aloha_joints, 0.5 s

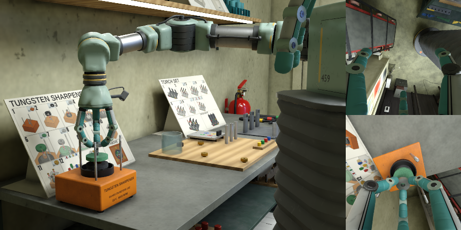R joints 96 30 -107 62 -107 95 91, 627 -256 162, 0 0 -100, -1 100 0, 26, tips 0 -21 146, 18 10 146, -19 10 146. L joints -11 124 28 118 -87 104 -84, 346 358 387, 0 0 -100, 0 -100 0, 142, tips 0 82 147, 71 -41 147, -71 -41 147. Torso joints 455. Base. Camera 604 796 397, -17 -97 -16, -99 17 0
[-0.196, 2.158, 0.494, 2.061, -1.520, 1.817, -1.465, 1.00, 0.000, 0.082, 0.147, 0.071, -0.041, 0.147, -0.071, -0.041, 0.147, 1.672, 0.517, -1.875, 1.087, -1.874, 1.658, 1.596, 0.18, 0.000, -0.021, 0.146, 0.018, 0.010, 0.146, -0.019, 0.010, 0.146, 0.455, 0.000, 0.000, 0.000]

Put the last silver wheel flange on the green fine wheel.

[-0.198, 2.159, 0.495, 2.059, -1.520, 1.816, -1.465, 1.00, 0.000, 0.082, 0.147, 0.071, -0.041, 0.147, -0.071, -0.041, 0.147, 1.655, 0.515, -1.873, 1.080, -1.876, 1.644, 1.601, 0.08, 0.000, -0.012, 0.143, 0.009, 0.005, 0.142, -0.008, 0.003, 0.141, 0.455, 0.000, 0.000, 0.000]
